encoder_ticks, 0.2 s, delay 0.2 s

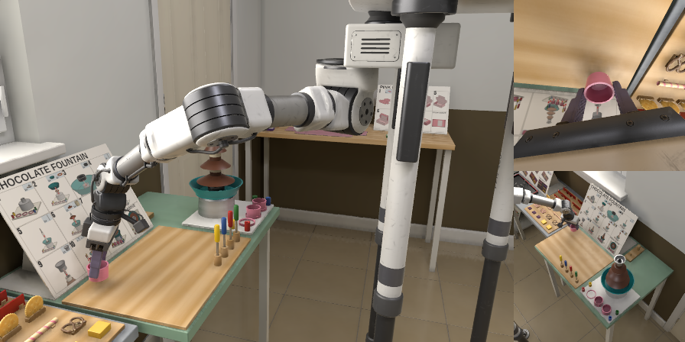R joints -64 97 119 96 100 52 121, 772 205 62, 24 9 -97, -36 93 0, 47. Torso joints 673. Base. Camera 176 947 562, 26 -92 -29, -96 -27 0
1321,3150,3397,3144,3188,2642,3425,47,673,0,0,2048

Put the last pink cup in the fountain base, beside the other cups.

1316,3164,3396,3192,3201,2638,3425,35,673,0,0,2048
